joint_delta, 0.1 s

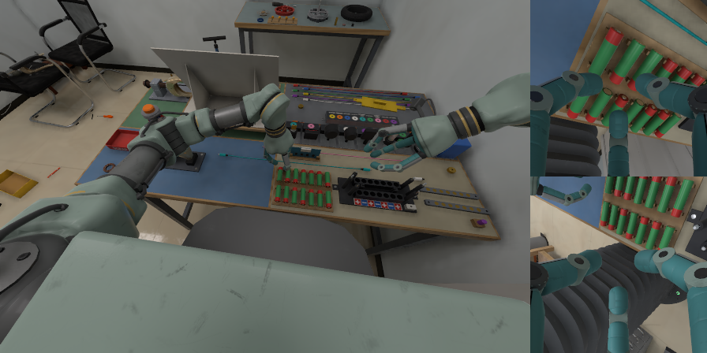R joints 115 69 -120 113 -67 65 -62, 419 -236 244, 1 65 -76, -31 -72 -62, 33, tips 0 -25 146, 21 12 147, -21 12 147. L joints 65 19 -71 100 -146 113 9, 468 1 100, 0 -20 -98, 87 -48 10, 33, tips 0 25 147, 21 -12 147, -21 -12 146. Torso joints 397. Base. Camera 93 7 616, 51 8 -86, 14 -99 0

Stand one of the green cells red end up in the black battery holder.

R455515523453529523294501t500501501i500501500m500500500 L469499491483485467499501t500500500i500500500m500500501 B500500500
